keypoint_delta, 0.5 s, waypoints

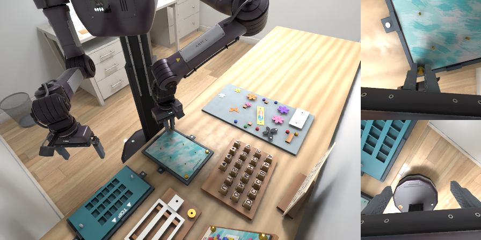R -347 536 373, 0 100 0, -100 0 0, 110. L -76 613 548, 0 100 0, -86 0 -50, 13. Base. Camera 646, -4 72 69, 100 5 0

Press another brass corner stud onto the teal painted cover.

R500500500 L500509501511501506489501493 B500500500
